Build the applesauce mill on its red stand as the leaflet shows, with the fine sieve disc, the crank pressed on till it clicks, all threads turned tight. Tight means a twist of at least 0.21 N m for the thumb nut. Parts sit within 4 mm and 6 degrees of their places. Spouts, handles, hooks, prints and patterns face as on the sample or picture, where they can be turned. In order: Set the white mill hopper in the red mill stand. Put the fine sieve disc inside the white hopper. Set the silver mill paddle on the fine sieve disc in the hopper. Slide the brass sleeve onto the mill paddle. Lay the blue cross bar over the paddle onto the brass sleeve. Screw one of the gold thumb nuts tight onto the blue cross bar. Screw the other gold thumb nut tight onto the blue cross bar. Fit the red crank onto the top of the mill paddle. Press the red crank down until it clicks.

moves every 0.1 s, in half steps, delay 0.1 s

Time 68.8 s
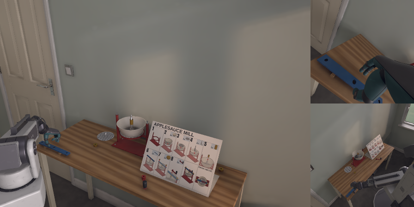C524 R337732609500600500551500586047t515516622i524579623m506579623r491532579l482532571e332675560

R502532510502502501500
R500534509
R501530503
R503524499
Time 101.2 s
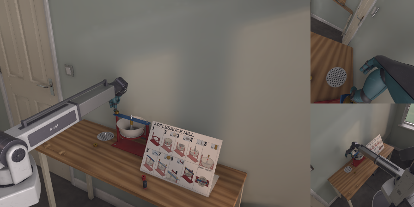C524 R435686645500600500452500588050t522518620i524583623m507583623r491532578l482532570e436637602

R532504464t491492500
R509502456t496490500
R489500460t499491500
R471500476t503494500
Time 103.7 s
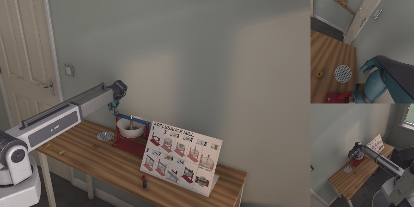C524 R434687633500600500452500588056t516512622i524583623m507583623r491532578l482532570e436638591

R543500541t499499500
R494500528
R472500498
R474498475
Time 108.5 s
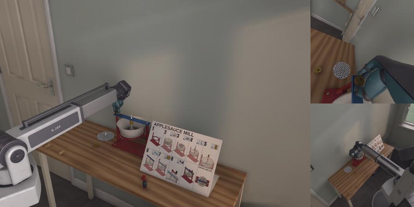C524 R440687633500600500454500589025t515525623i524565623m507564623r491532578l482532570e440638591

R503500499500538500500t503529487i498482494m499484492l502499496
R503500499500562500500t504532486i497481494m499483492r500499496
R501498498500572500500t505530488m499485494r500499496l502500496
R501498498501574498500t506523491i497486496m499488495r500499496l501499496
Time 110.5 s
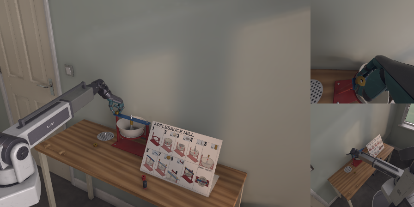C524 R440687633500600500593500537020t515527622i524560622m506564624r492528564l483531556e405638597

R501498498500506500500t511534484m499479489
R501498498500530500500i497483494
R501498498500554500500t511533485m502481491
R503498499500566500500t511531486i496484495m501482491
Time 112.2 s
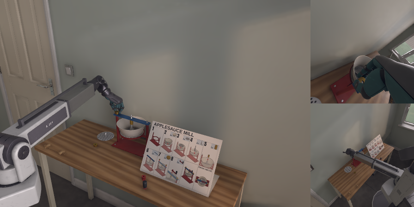C524 R441687634501600500599499486012t523534620i524558622m507564624r492529565l483531557e403638611

Rt495501500
R501498498500500500500
hold
hold
hold
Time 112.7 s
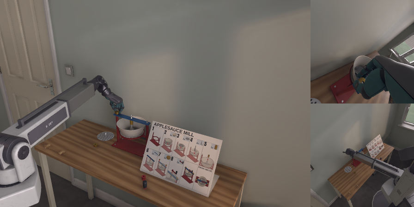C524 R441687635501600500599499485012t522534620i523557622m507564624r492529565l483531557e403638612

R497500492499496502500t497501500m499495498
R494500489499494502500t499500500m500498499r500500499
R496500489499494502500t499499500m500499500r500500501l500500499
Ri499500500m501500500r499500500l500500499
Rt498498500r500500499l500500501
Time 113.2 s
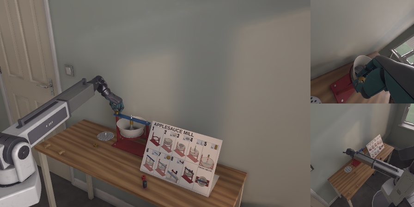C524 R440687634501600500599499488013t525534620i524559622m507566624r492529565l483531557e402638610

Rt497498500i499500500m500500499r500500499l500500501
Rt497496500i500501500m499502499
Rt495491501i500506500m499506499r500500503l500500502
Rt491485502i500517500m499509499r500501505l501499506
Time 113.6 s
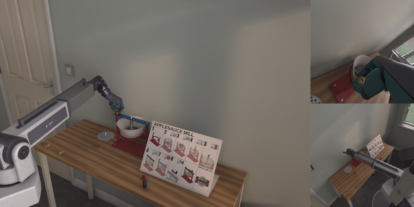C524 R440687634500600500599500488019t525531620i524562623m507568623r492529565l482531557e402638610

Rt490491502i500510500m500501500r500501506l500500505
Rt494494501i500506500m500501500r499501505l500501508
Rt498496500i500502500m500502500r499502505l500501506
Rt500494500i500505500m500507500r500501503l500501505
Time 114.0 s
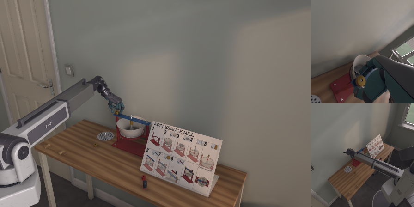C524 R440687633500600500599500489038t515520622i524573623m506572623r492530572l482531564e402638610

Rt500491500i500509500m500510500r500501503
Rr500500502l500501502
Rt500496500i500505500l500501502
Rt500499500r500500502l500501502
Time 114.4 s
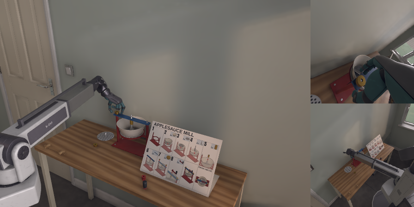C524 R440687633500600500599500489056t515511622i524582623m506582623r491531576l482532568e402638610

Rt500501500
hold
Rl500500501
Rl500500502
hold
R503500499500498500500
R503500499500496500500
R501500498500488500500
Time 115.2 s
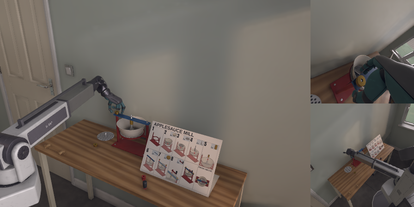C524 R440687633500600500599500490056t515512622i524583623m506583623r492532578l481532571e402638610

R501500498499452502500
R503500499499414502500
R503500497502394501500
R503498497502390501500
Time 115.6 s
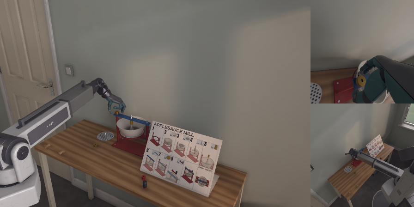C524 R440687633500600499594501534056t515512622i524583623m506583623r492532578l481532571e404638601

R503498499502390501500
R503498499502398501500
R503498499502438501500
R504498500504478502500
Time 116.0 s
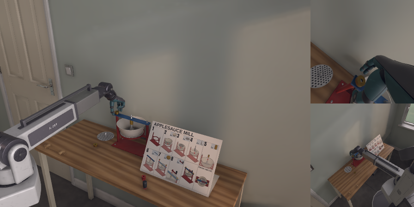C524 R440687633501600499546501589056t515512622i524583623m506583623r492532578l481532571e416638587

R503498499
hold
R503500499500500500500t500501500i500498500m500498500
R505500498t500505500i500494500m500494500
R506500496t500508500i500491500m500491500
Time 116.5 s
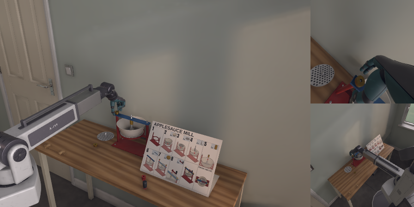C524 R440687633500600500542500591055t515512622i524583623m506582623r492532578l481532571e418638585

R506500496500502500500t500510500i500489500m500489500
Rt500508500i500489500m500489500
Rt500506500i500489500m500489500
R503498499499502502500t500504500i500493500m500494500
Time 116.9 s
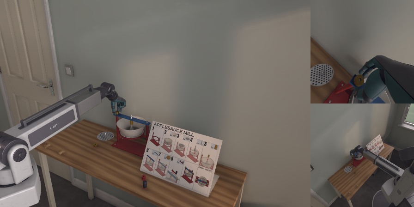C524 R441687633500600500542500591034t515522622i524571623m506571623r492532578l481532571e419638585

Rt500506500i500495500m500494500
R503500499500502500500t500508500
R503500499501506498500t501505498i500496499m500497498l501500500
R503500499500514500500t502517494i498489498m499492496r500499496l501499497
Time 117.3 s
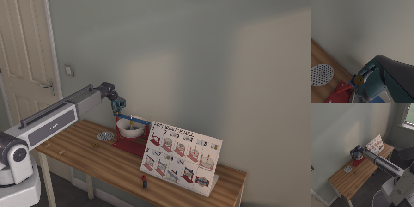C524 R441687633500600500544500590023t515525623i524565623m506562623r492532578l481532571e419638585

R503500499500548500500t504529487i497483495m499486493l502499496
R500500500500586500500t504532485i497481494m499485493r500499496
R502498501501602498500t506533486i497481494m499485494r500499496l502500496
R503498499501598498500t511532486m499484493r500499496l502499496
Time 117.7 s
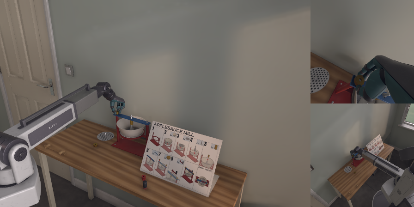C524 R440687633499600500572501569018t509528621i524562623m506561622r492531575l483531567e411638589

R503496497499564497500t517532486i497484495m499482492r500499496
R503496499498526499500t520531486m501484492r500499496l501499496
Rt522527489i496486496m501487494r500499496l500499496
Rt523520493i496490497m502492497r500499496
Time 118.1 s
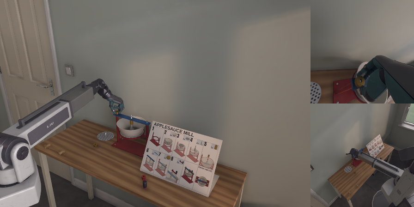C524 R441687633500600500596500529013t502531620i526559622m504559622r492529571l484530562e405638598

Rt515513497i497493498m500495498l500500499
R499498502500500500500t504505499i500497499m500500499r500500501l500500501
R498498504500498500500t497501499i501499500m500502500r500501502l500501502
R498498504t497501499i501499500m500502500
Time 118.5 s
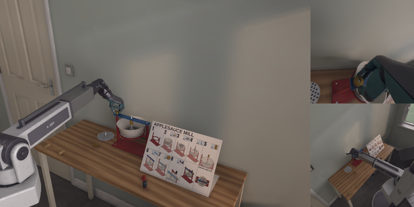C524 R441687632500600500596500529015t505529621i525561623m506558622r492528568l483530559e405638598

R498498504500498500500t499500499i501500500m500502500
Rm500502500
Rt501497499i500502500m500503500
Rt505495501i500507501m500507501r500500502l500500502
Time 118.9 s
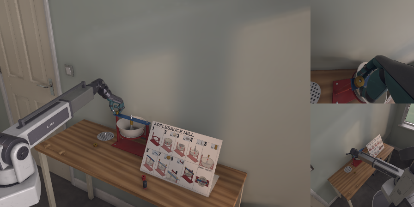C524 R441687633501600500595499530019t502528620i526562623m506561622r492529570l483531561e405638598

R503500499t511492501i498514500m500512500r500501503l499501504
R503500499t514489502i498512500m500514500r499501506l499501505
Rt509491501i498510499m500512500r499501505l500501507
Rt503496501m500506500r499501504l500501506
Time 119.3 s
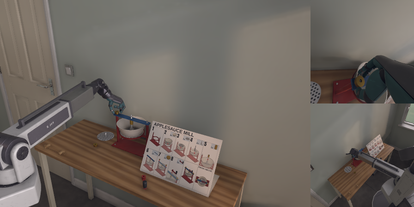C524 R440687633501600500595500530038t511520621i525574624m506573622r492530574l482531564e405638598

Rm500501501r500501502
R503484499499498502500m500500501
R503460499
R484454482500492500500t501500500m500501500
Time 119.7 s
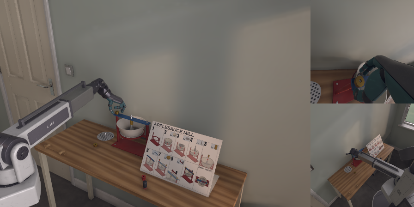C524 R440686633500600499595500531047t514516622i524579623m506578623r491531578l482532570e405637598

R454466460500484500500
R433486444502480501500
R426504436502478501500
R429530442499476502500
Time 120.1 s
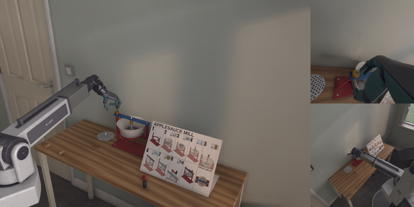C524 R432679626500600500591500540048t515516622i524579623m506579623r491531578l482532570e398631588

R441558456499476502500
R451580472499478502500
R462590483499478502500
R467594492499476502500
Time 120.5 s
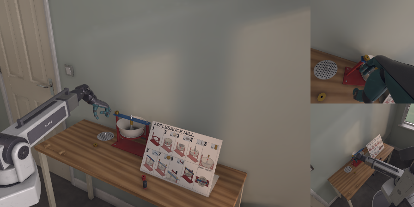C524 R417690616500600500583500556048t515516622i524579623m506579623r491531578l482532570e388641574

R466598498501476503500
R467596505502478501500
R467596514500478500500
R468596518499476502500
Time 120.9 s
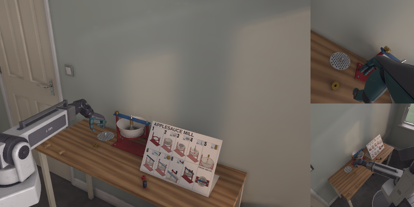C524 R409711616500600500572500570048t515516622i524579623m506579623r491531578l482532570e384658570

R469594519501476503500
R476574515502482501500
R484546511500490500500
R494522504499494502500
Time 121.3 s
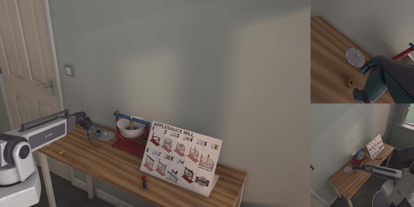C524 R402731619500600500559500581048t515516622i524579623m506579623r491531578l482532570e382675572

hold
R504500500502500501500
hold
hold
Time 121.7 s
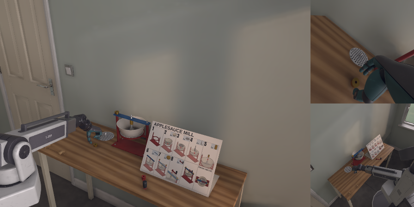C524 R401734620499600500557500582048t515516622i524579623m506579623r491531578l482532570e382677572

R502502501
R506516501
R510530502498500499500
R508532501
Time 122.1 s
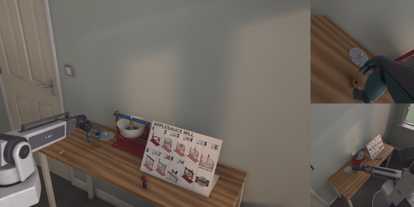C524 R402735620499600500557500582048t515516622i524579623m506579623r491531578l482532570e382678573

R504528500
R503522499
R503518499
hold
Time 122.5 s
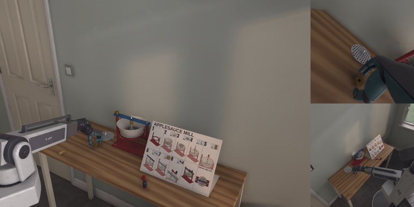C524 R403742621500600499557501582048t515516622i524579623m506579623r491531578l482532570e383683574

R502502501
hold
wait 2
R503500499t500503500i500497500m500496499
Rt500506500i500493500m500492499
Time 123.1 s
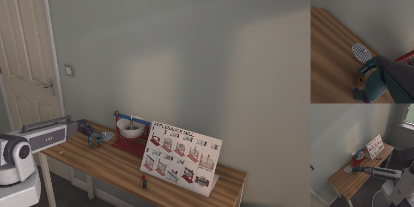C524 R403743621500600499557501582048t515516622i524579623m506579623r491531578l482532570e383684574

Rt500510500i500490500m500489500
Rt500509500i500489500m500489500
Rt500510500i500491500m500494500
Rt500504500i500497500m500496500
